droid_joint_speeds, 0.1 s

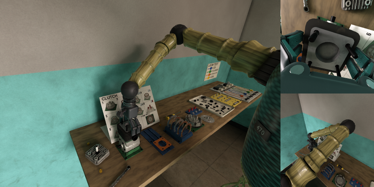R joints 110 46 47 117 90 58 -165, 639 -218 159, 0 0 -100, 77 -63 0, 112. Torso joints 812. Base. Camera 453 347 642, 21 -89 -41, -97 -24 4

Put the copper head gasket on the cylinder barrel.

[0.14, 0.11, 0.13, 0.09, 0.13, 0.20, -0.07, 0.00, 0.000, 0.000, 0.000, 0.00]
